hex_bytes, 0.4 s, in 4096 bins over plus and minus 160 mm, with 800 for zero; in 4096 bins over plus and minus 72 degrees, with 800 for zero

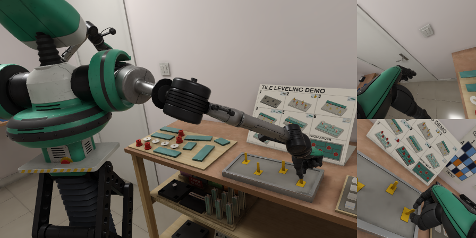R 356 497 717, 8 99 7, 70 -10 71, 3, tips 16 33 124, 16 60 125, 6 42 70, -10 40 63, -22 39 56. L -380 118 1343, 0 100 0, -18 0 -98, 96, tips 15 12 123, 21 -106 124, 4 -106 125, -13 -107 122, -28 -104 102. Base. Camera 1412, -4 33 94, 99 13 0

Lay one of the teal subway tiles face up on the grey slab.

7FE818742800800800F5280080080080080080080180D81380280080E7FB80380D800800800800800800000800800800800800800800800800800800800800800800800800800
